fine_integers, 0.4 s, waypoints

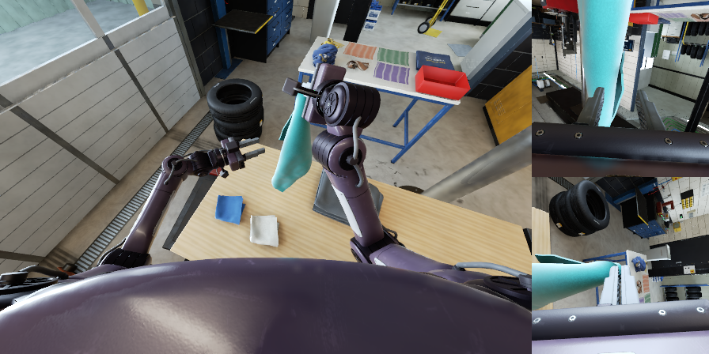R 566 -104 1363, 90 16 -41, 43 -19 88, 2. L 560 27 1151, 42 -91 -3, 91 42 0, 42. Base. Head 0 58. Camera 126 1 1638, 53 0 -85, 0 -100 0
56564,-10384,136340,16471,15097,12212,235,55971,2728,115073,9053,14129,-8772,4172,0,0,0,13,10112

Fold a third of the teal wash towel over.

56438,-10453,136384,16486,15083,12233,0,56983,1378,115400,9391,13999,-9090,4172,-12,-1,0,14,10110
